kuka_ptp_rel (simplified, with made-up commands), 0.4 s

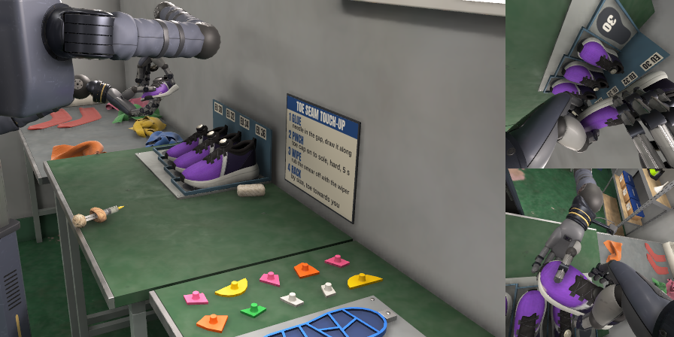R joints 81 22 -76 78 93 -88 -50, 555 -66 1125, 9 -33 -94, -24 91 -34, 81, tips 15 -1 124, 21 95 126, 4 95 126, -12 95 122, -28 98 106. L joints 16 16 -40 112 -129 42 -21, 490 -94 1113, 44 -82 36, -10 36 93, 17, tips 16 -32 123, 22 -65 125, 4 -63 125, -12 -60 121, -28 -62 109. Torso joints 846. Base. Camera -953 -1095 1504, 85 40 -34, 42 -91 0

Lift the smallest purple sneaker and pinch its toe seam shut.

R: PTP_REL {A1 3.59, A2 -1.59, A3 0.32, A4 -0.37, A5 2.39, A6 -2.05, A7 2.14}
R: GRIP(81.1)
R: SET_little({little_x 0.0, little_y -1.3, little_z 0.4})
L: PTP_REL {A1 0.00, A2 0.02, A3 0.02, A4 0.05, A5 0.00, A6 0.03, A7 0.03}
L: GRIP(2.7)
